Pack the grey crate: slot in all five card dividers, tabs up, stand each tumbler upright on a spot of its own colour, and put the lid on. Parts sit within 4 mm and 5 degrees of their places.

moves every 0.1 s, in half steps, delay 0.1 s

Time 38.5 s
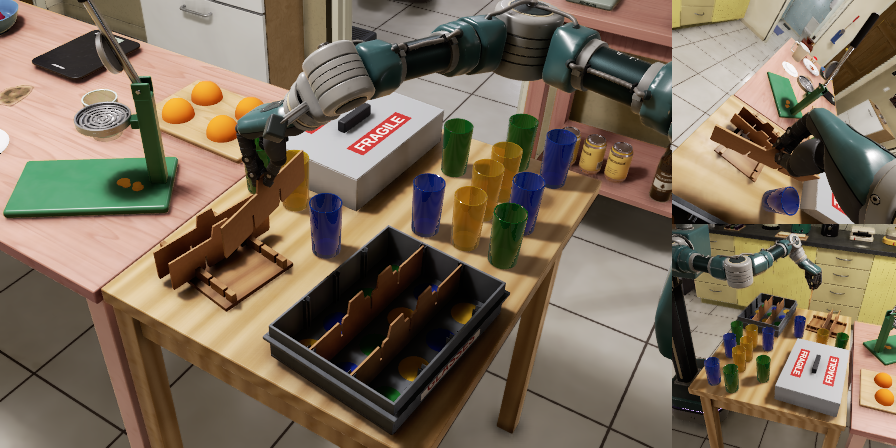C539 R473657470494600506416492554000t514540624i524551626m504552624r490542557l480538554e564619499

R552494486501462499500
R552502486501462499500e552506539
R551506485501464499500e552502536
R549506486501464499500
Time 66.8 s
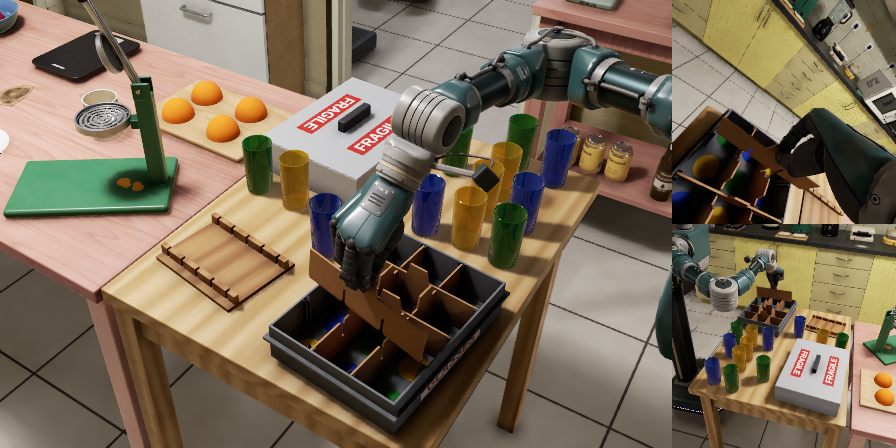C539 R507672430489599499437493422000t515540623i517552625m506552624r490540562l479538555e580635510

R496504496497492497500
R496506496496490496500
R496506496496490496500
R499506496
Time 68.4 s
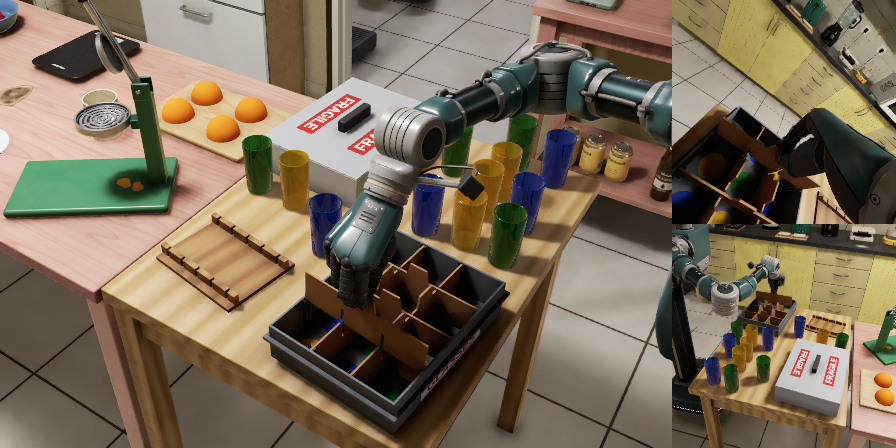C539 R506679429495600494443492418000t515540623i517552625m506552624r490540562l479538555e580640508

hold
R500498497500500500500
hold
R500502497
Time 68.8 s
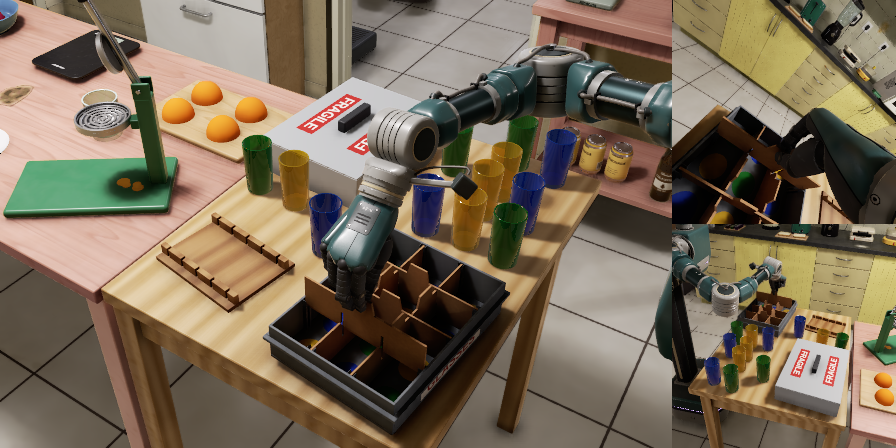C539 R506681430498600492443492418000t515540623i517552625m506552624r490540562l479538555e580641508

R500510497499500499500
R499518499500500497500
R499528499e500506497
R500534497
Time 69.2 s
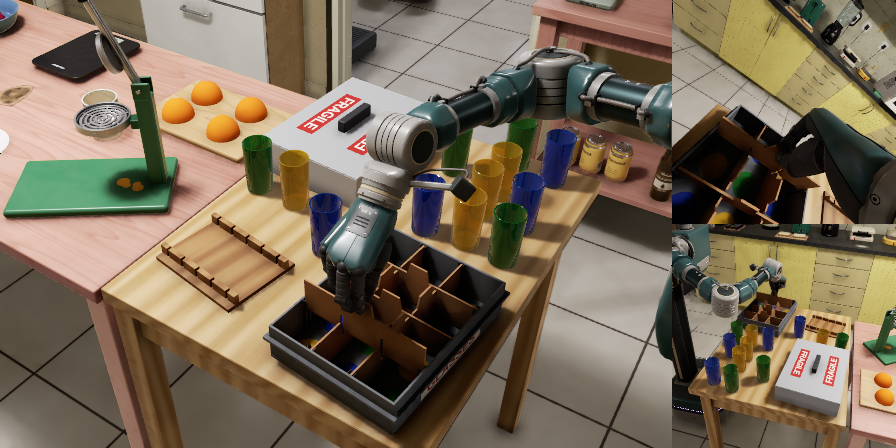C539 R506682430498600491443492418000t515540623i517552625m506552624r490540562l479538555e580642508

R500536497
R501534499
R501528499
R500520497
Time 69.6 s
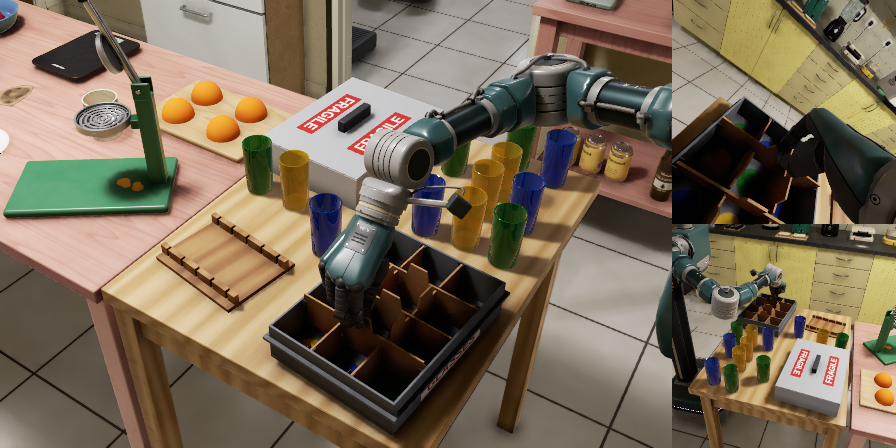C539 R505690430499600492443493418000t515540623i517552625m506552624r490540562l479538555e580645507

R500510497
hold
hold
R500500497t502515494i501492497m500494497
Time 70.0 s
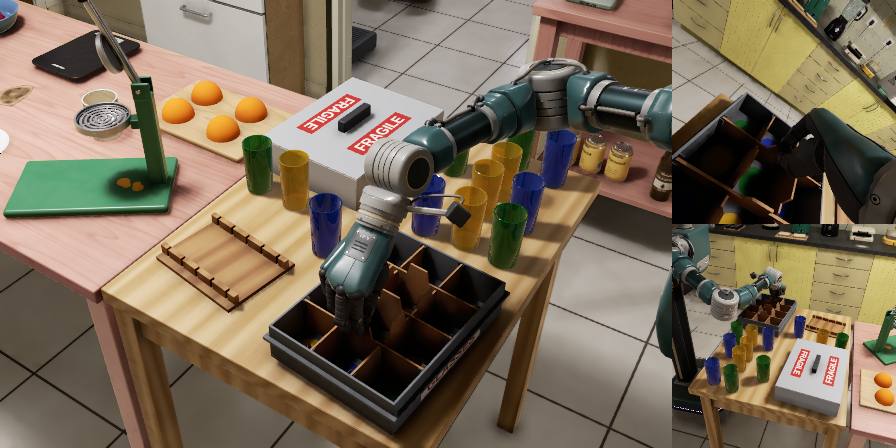C539 R505692430499600492443492418000t515540623i517552625m506552624r490540562l479538555e581646507

Rt500499500i500499500m500499500
Ri500501500m500501500
R501500499t500499500i499502500m500502500
Rt500499500i499503500m500503500
Rt500498500i499503500m500503500
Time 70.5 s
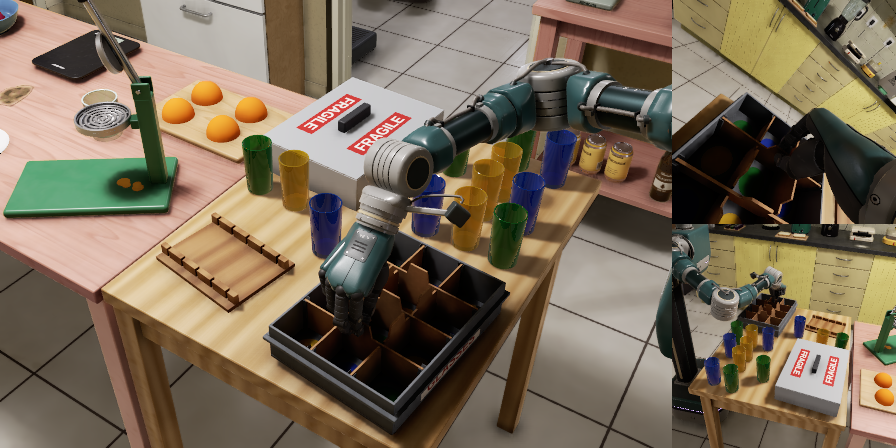C539 R505692430499600492443492418001t514538624i517554625m506554624r490540562l479538555e581646507

Rt501491500i502510500m500509500r500500502l500500502
R501494496t501486500i504517501m500513500
R501474496t501482500i503518501m500517501r500500502l500501504
R503454500t500481500i502516500m500518501r500500502
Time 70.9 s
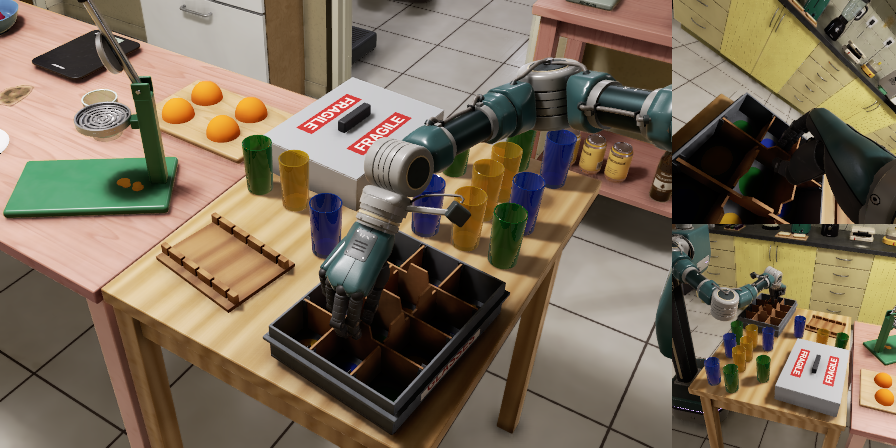C539 R506692430499600492443493418023t515528624i519566625m506565624r490540564l479538556e581646507

R514446511500496500500t500482501i503518500m500520501r500500502l500501503
R533452526501494499500t500487500
R556462546503490500500t500493500i503509500l500500501
R575474561503486500500e573478540
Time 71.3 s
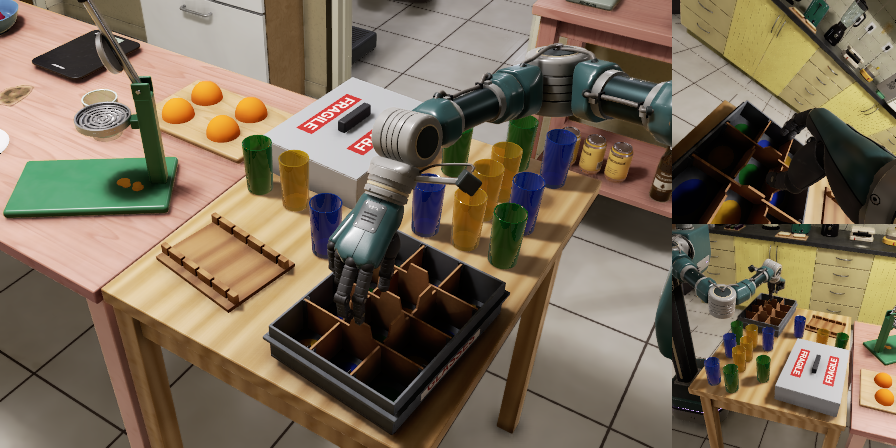C539 R510681434499600492445493417063t515508624i522585626m506586625r490540566l479539560e583642510

R583484569504482499500
R583490572504482499500
R585496570504482499500
R586500572504482499500
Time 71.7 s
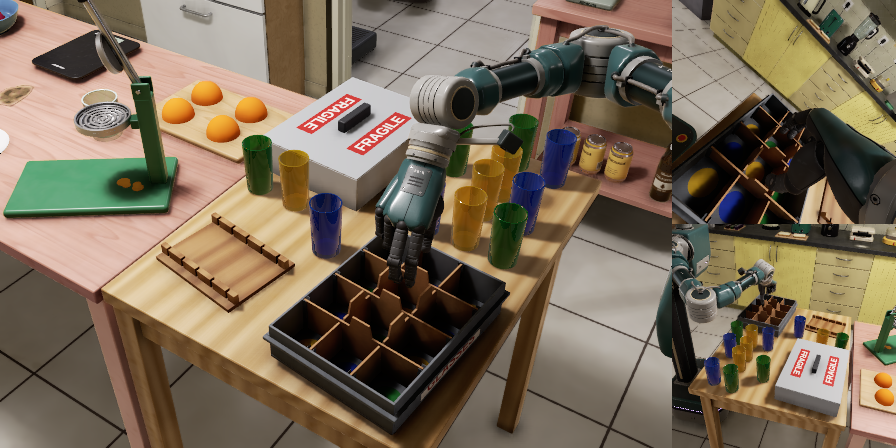C539 R527678449500600494455495411066t515506624i524587626m506587625r490540566l479539560e600638518

R586502572504482499500
R586502572504482499500
R583502572504482499500e599478506
R583504572504484499500e595476500
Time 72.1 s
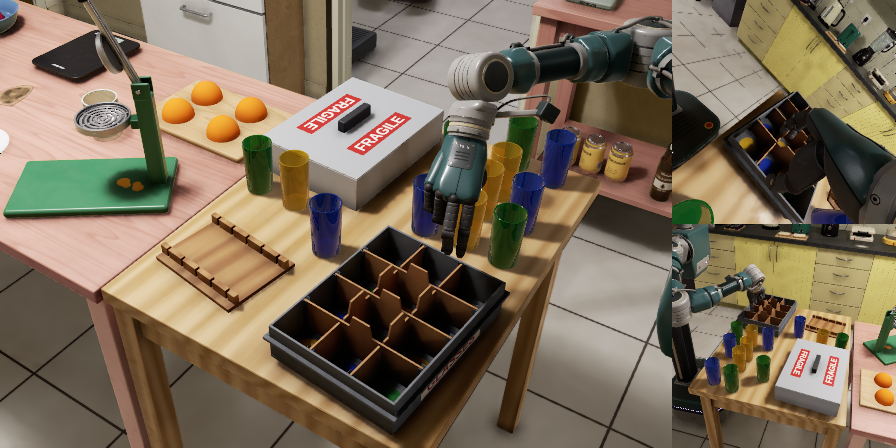C539 R545678464500600497467497406066t515506624i524587626m506587625r490540566l479539560e621636521

R583504572504484499500e592474494
R583506569504484499500
R568506557503486500500
R549508539501490499500
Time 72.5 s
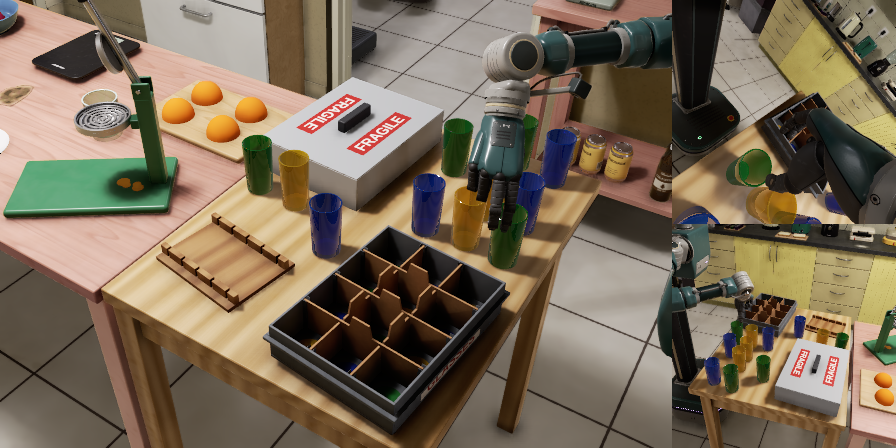C539 R562679480500600499478500402066t515506624i524587626m506587625r490540566l479539560e641631520

R524504518501494499500
R507502504
hold
hold
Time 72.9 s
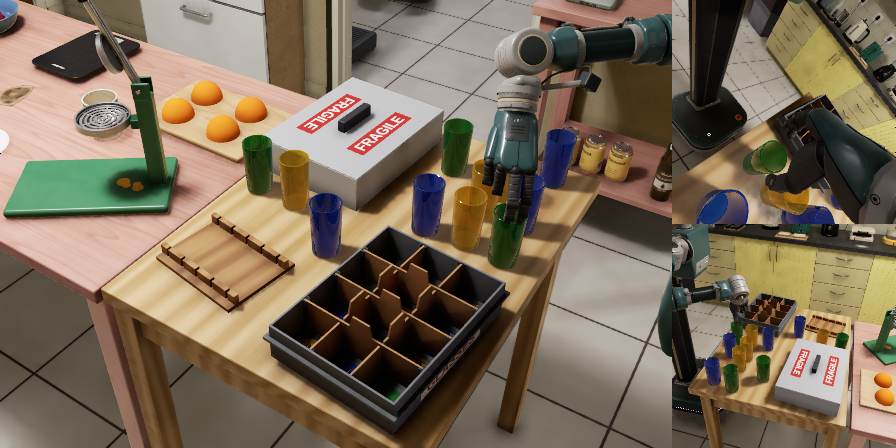C539 R567680484500600500482500402066t515506624i524587626m506587625r490540566l479539560e647629519

R500514500
R497530500
R497538500
R499534499
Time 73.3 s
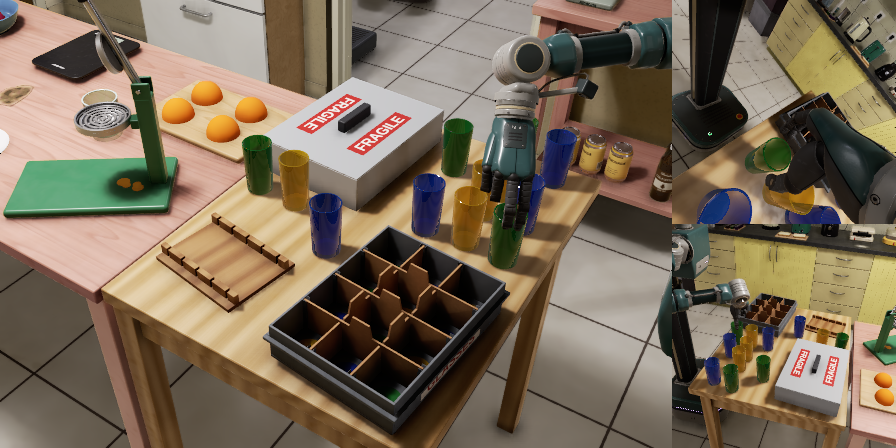C539 R567684484501600500482500402066t515506624i524587626m506587625r490540566l479539560e647630519

R501520496
R501506496
hold
hold
Rt500506500i500496500m500495500
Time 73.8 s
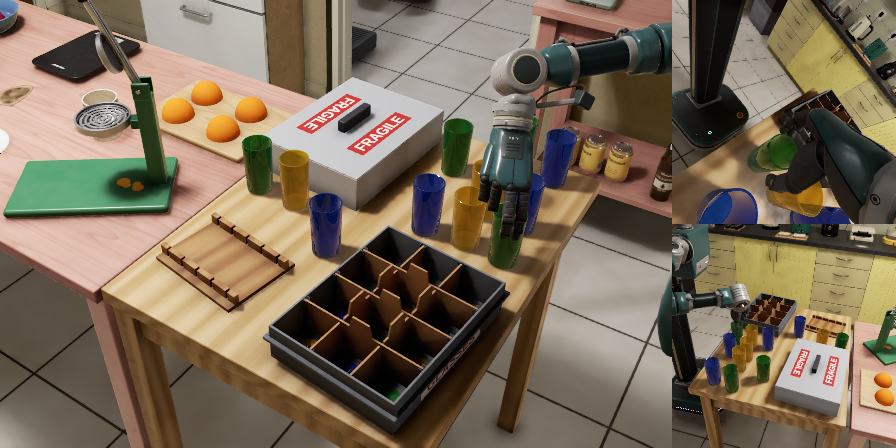C539 R567688484501600500482500402066t515506624i524587626m506587625r490540566l479539560e646631519

hold
Rt500506500i500496500m500495500
Rt500505500i500495500m500495500
Rt500504500i500495500m500495500
